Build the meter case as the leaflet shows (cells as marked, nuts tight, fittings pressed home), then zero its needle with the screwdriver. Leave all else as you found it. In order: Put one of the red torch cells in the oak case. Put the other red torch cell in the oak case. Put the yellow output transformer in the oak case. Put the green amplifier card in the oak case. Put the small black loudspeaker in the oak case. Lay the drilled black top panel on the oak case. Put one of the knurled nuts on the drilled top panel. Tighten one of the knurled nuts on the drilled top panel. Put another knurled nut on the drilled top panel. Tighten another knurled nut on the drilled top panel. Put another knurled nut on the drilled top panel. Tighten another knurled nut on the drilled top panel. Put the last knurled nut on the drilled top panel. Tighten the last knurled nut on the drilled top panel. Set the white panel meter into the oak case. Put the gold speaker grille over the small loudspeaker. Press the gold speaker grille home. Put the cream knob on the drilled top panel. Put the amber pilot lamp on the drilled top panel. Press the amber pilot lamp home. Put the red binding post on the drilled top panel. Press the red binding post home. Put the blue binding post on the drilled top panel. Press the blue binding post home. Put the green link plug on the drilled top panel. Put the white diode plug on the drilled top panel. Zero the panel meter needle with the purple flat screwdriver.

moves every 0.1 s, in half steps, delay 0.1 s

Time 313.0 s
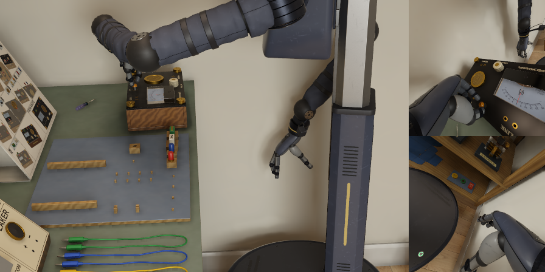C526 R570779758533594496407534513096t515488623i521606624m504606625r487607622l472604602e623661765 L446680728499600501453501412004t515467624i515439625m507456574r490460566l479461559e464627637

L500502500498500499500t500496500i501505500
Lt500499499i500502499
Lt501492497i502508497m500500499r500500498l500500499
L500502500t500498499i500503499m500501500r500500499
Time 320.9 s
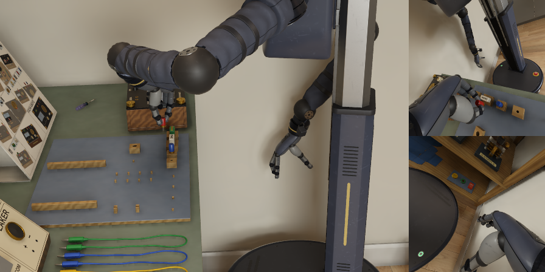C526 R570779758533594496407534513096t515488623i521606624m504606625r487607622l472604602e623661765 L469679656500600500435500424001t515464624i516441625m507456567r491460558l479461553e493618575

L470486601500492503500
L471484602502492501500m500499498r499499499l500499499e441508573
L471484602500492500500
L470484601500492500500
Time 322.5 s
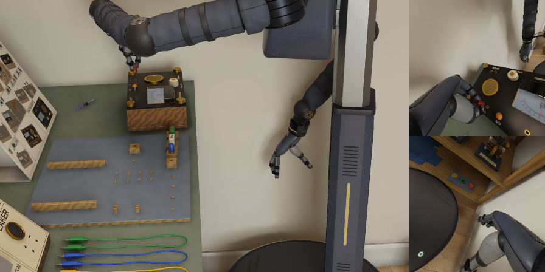C526 R570779758533594496407534513096t515488623i521606624m504606625r487607622l472604602e623661765 L445673738501600499453500412001t515464624i516441625m507455563r490457556l478459551e464622648

L500518497
hold
L501500498500500503500
hold
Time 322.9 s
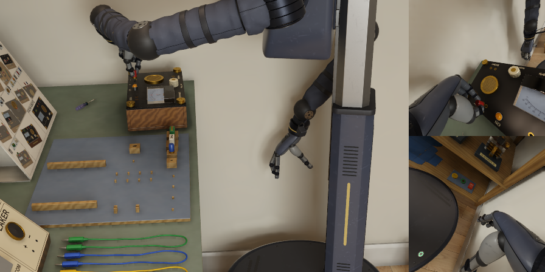C526 R570779758533594496407534513096t515488623i521606624m504606625r487607622l472604602e623661765 L444678739500600500453500412001t515464624i516441625m507455563r490457556l478459551e464625649

hold
hold
L499502502500500497500
L499506502501500496500
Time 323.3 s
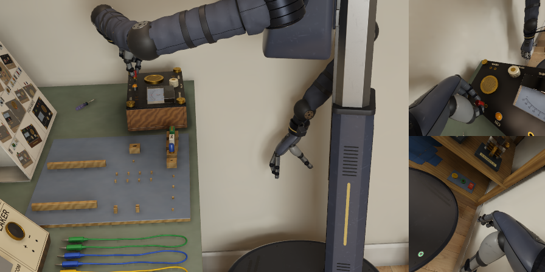C526 R570779758533594496407534513096t515488623i521606624m504606625r487607622l472604602e623661765 L444678739500600500453500412001t515464624i516441625m507455563r490457556l478459551e464625649

L500508500
L500508500
L500506500
L500506500498500499500
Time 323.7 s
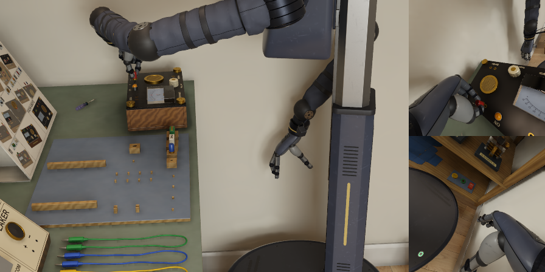C526 R570779758533594496407534513096t515488623i521606624m504606625r487607622l472604602e623661765 L444679739501600500453501412001t515464624i516441625m507455563r490457556l478459551e465626649

L500504500
L500502500500500500500
hold
hold
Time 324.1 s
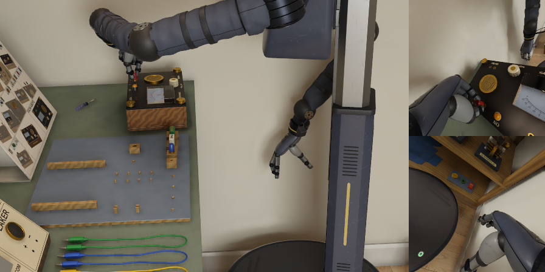C526 R570779758533594496407534513096t515488623i521606624m504606625r487607622l472604602e623661765 L444680739502600500453501412001t515464624i516441625m507455563r490457556l478459551e465626650

L500504500
L500510500
L500512500
L500510500
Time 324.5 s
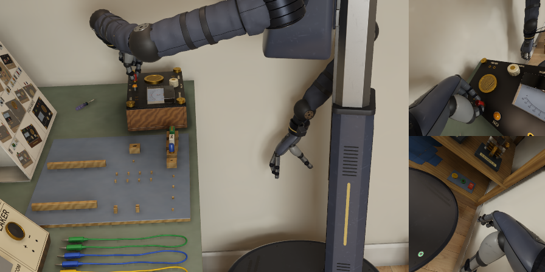C526 R570779758533594496407534513096t515488623i521606624m504606625r487607622l472604602e623661765 L444681739502600500453501412001t515464624i516441625m507455563r490457556l478459551e465627650

L500506500
hold
hold
Lt501489497i502512496
Lt500496499i500504499
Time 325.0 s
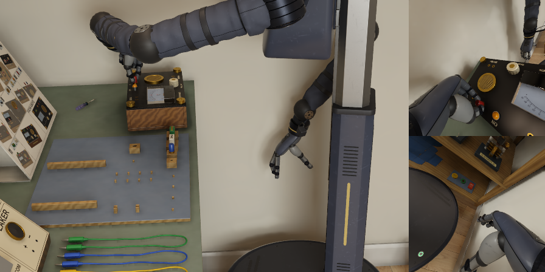C526 R570779758533594496407534513096t515488623i521606624m504606625r487607622l472604602e623661765 L444683739502600500453501412001t516464624i516441625m507455563r490457556l478459551e465628650

Lt500501500i500499500
Lt500502500i500498500
Lt500502500i500498500
hold
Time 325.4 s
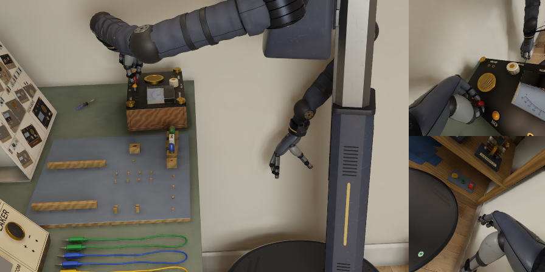C526 R570779758533594496407534513096t515488623i521606624m504606625r487607622l472604602e623661765 L444683739502600500453501412004t515466624i516439625m507455563r490457556l478459551e465628650

hold
Lt500502500i500499500m500501503r500502502l500501502
Lm500502504r500501504l500501503
Lt500502500i500498500m500501507r500503505l501503504
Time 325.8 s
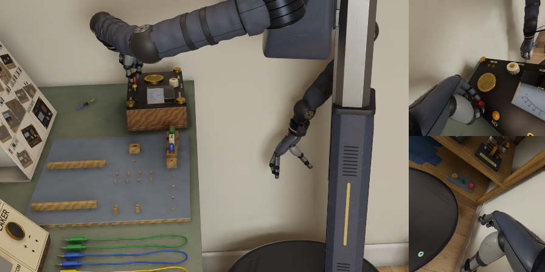C526 R570779758533594496407534513096t515488623i521606624m504606625r487607622l472604602e623661765 L444682739502600500453501412006t515468624i516438625m507455564r490457556l478459551e465628650

L500498500r500501506l501501505
L500486500t500501500
L501474498m500500502r500500504l500500503
L501480498m499500502
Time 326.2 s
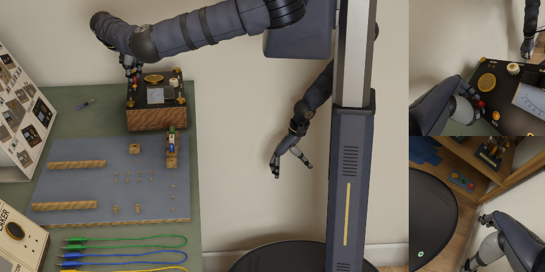C526 R570779758533594496407534513096t515488623i521606624m504606625r487607622l472604602e623661765 L444681739502600500453501412008t515469624i516436625m507457570r490460563l479461557e465627650

L500492500r500500502l500500502
Lm500500502
Li499500500m500500502r500500501
Lt500497500i500503500m500500502
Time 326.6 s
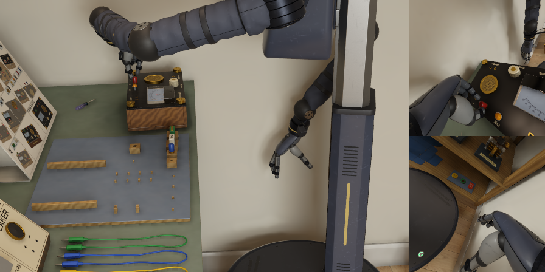C526 R570779758533594496407534513096t515488623i521606624m504606625r487607622l472604602e623661765 L444679739502600500453501412008t515470624i516436625m506457572r490460565l478461559e465626649

L501500498500500503500t500496500i500504500
Li500505500
L501502498500500503500t500496500i500505500
Lt500497500i501505500
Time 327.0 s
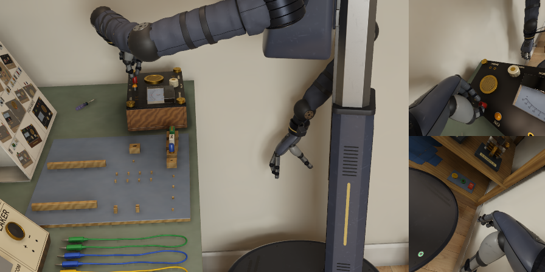C526 R570779758533594496407534513096t515488623i521606624m504606625r487607622l472604602e623661765 L444679739500600500453500412002t515466624i516441626m506457574r490460566l478461559e465626649

Lt500497500
L500504500t500499500
L500510500t501494498i501507497m500500499r500500499l500500499e500498500
L500516500m500500497r500500498l500500498
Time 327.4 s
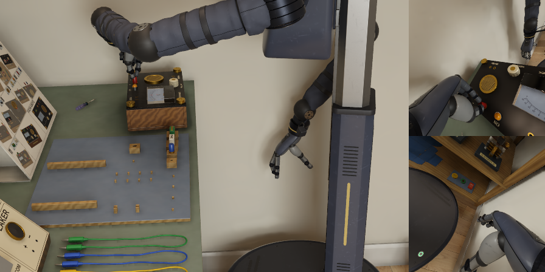C526 R570779758533594496407534513096t515488623i521606624m504606625r487607622l472604602e623661765 L445679739500600500453500412000t515463624i517444626m506457574r490460566l478461559e465626649

L500520497t500494498r500500497l501500497
L500524497m500500497
L500526497m500500498r500499498l500499498
Li501506499m500500498r500499498
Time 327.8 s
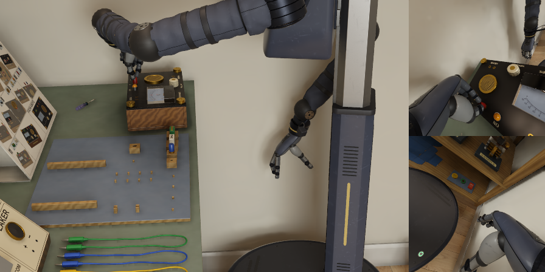C526 R570779758533594496407533513096t515488623i521606624m504606625r487607622l472604602e623661765 L445680739499600501453500412000t515463624i516444625m506457571r490460563l479461557e465626649

hold
L497522498
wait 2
Lt500495499i500505498
Lt500498500i500502500
Lt500501500i500499500
Lt500502500i500498500
Lt500504500i500496500
Lt500505500i500495500
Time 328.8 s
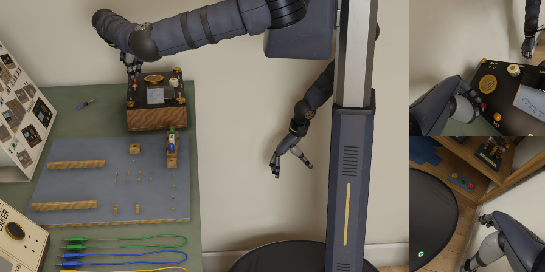C526 R570779758533594496407533513096t515488623i521606624m504606625r487607622l472604602e623661765 L445680739499600501453500412000t515464624i516444625m506457569r490459561l478460556e465626649

Lt500508500i499490500m500500502r500500502l500500501
Li499491500r500501503l501501502
Lt500503501m500500502l501501503
Li499499500m500500502r500500502
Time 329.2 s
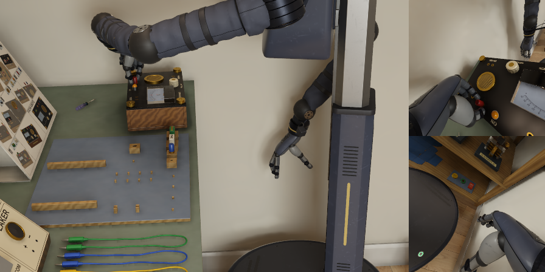C526 R569779758533594496407534513096t515488623i521606624m504606625r487607622l472604602e623661765 L444683739500600500453500412012t515472624i516434625m506457571r490459563l478460557e465627649

Lm500500502r500500502l500500502
Lm500500502
L501496498m500500502
L507474485i500501500
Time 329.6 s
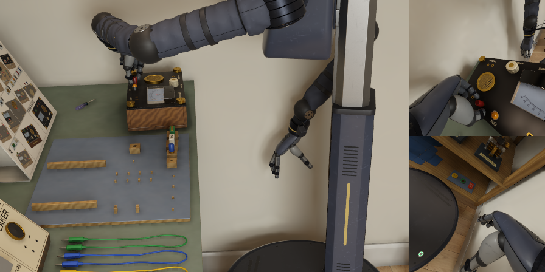C526 R570779758533594496407534513096t515488623i521606624m504606625r487607622l472604602e623661765 L444683739500600500453500412013t515472625i515433625m506457573r490460565l479461559e465627649

L510456467
L519466436
L529490411e499496400
L533502399e506498391
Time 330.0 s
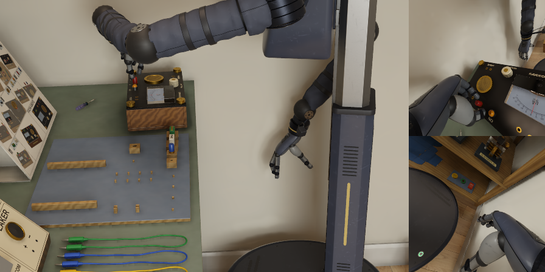C526 R570779758533594495407534513096t515488623i521606624m504606625r487607622l472604602e623661765 L447677732499600500453500412012t515472625i515433625m506457574r490460566l479461560e464625639

L534504397
L534506397
L533506399
L533506399
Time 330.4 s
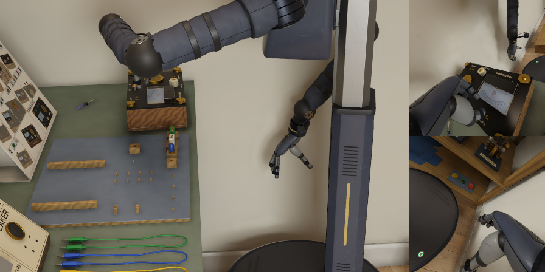C526 R570779758533594496407534513096t515488623i521606624m504606625r487607622l472604602e623661765 L454677710499600500453500412012t515472625i515433625m506457574r490460566l479461560e467625616

L534506397e541490405
L534506397e547484407
L533506399
L535504400
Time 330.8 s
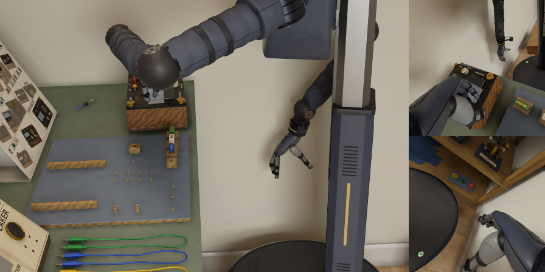C526 R570779758533594496407534513096t515488623i521606624m504606625r487607622l472604602e623661765 L462678685499600500453500412012t515472625i515433625m506457574r490460566l479461560e479623590

L533504399
L533504399
L533504402
L530506409
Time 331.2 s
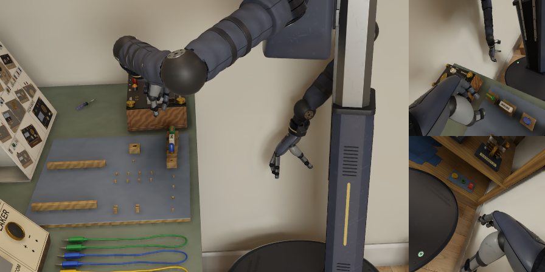C526 R570779758533594496407534513096t515488623i521606624m504606625r487607622l472604602e623661765 L469679666499600500453500412012t515472625i515433625m506457574r490460566l479461560e490620577

L526508418
L519514444
L510520467
L504516485
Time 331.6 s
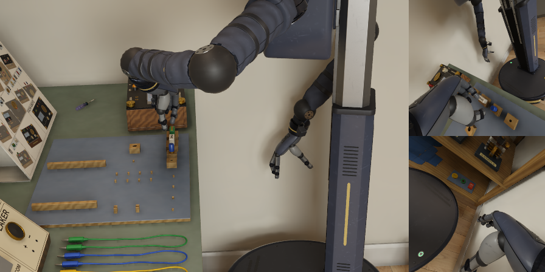C526 R570779758533594496407533513096t515488623i521606624m504606625r487607622l472604602e623661765 L474681649499600500453500412012t515472625i515433625m506457574r490460566l479461560e504614567

hold
hold
hold
L502522501
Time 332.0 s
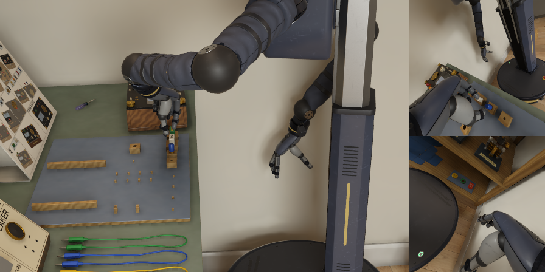C526 R570779758533594496407534513096t515488623i521606624m504606625r487607622l472604602e623661765 L475683647500600500453500412012t515472625i515433625m506457574r490460566l479461560e505614566

L502542501
L502546501
L502538501
L500532500500500500500e489504507
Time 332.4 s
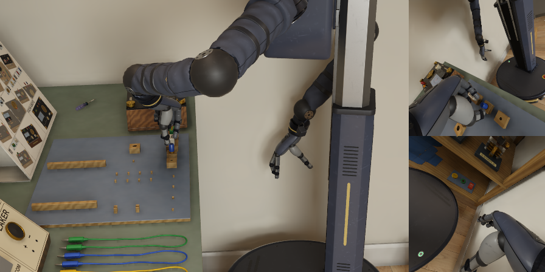C526 R570779758533594496407534513096t515488623i521606624m504606625r487607622l472604602e623661765 L475692647500600500453500412012t515472625i515433625m506457574r490460566l479461560e504617567

L502528501e491502505
L500516500e498506503
Le502506501
hold
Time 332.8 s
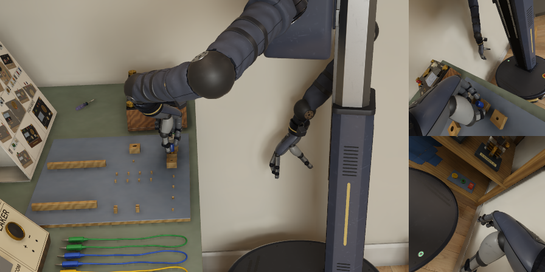C526 R570779758533594496407534513096t515488623i521606624m504606625r487607622l472604602e623661765 L475696647500600500453500412012t515472625i515433625m506457574r490460566l479461560e502618568

hold
Lt500495500i500504500
Lt500494500
Li500505500
Lt500495500i501505500
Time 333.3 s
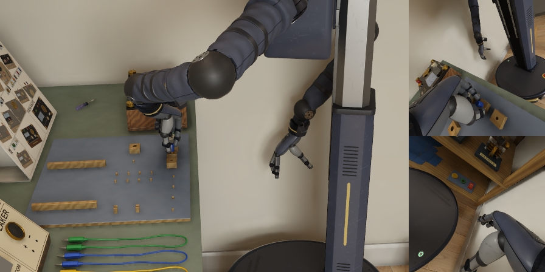C526 R570779758533594496407534513096t515488623i521606624m504606625r487607622l472604602e623661765 L475695647500600500453500412006t515468625i515436625m506457574r490460566l479461560e503618568

Lt500495500i501505500
Lt500495500i501505500
Lt500496499i500503499
Lt501490496i501509496m500500498r500500498l500500498
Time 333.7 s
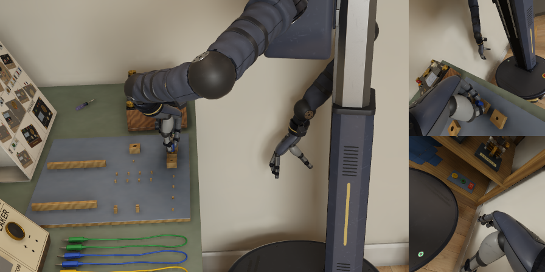C526 R570779758533594496407534513096t515488623i521606624m504606625r487607622l472604602e623661765 L475695647500600500453500412002t515465625i516439626m506457574r490460566l479461560e503618568

Lt501484494i502515494m500500497r500500497
Lt502483493i503516494l501500497
L499494502i503516494m500500497r500500497
L499470502m500500497r500500497l501499498
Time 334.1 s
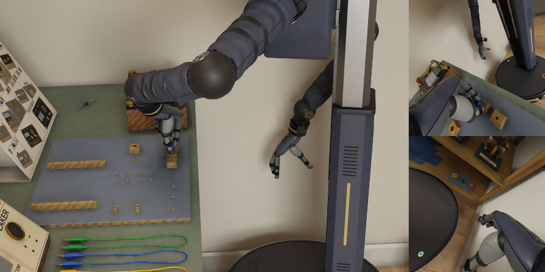C526 R570779758533594496407534513096t515488623i521606624m504606625r487607622l472604602e623661765 L475695647500600500453500412000t515464624i516440625m506457572r490460563l479461557e503618568

L498440506m500500497l501500498
L494426521m500500497r500500497l500500498
L489424540
L480440565m500500497r500500497l500500498
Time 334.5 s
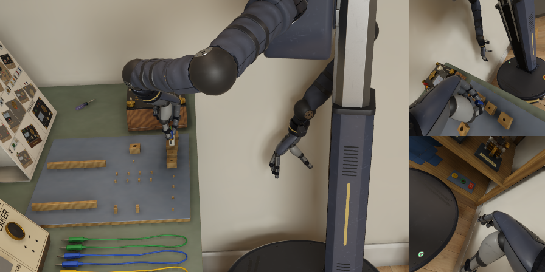C526 R570779758533594496407533513096t515488623i521606624m504606625r487607622l472604602e623661765 L475683650500600500453500412000t515463624i516440625m507456568r491460560l479460555e502615568

L472458587e431512550
L468476599m500500497r499499498l500499498
L467486604
L467490604
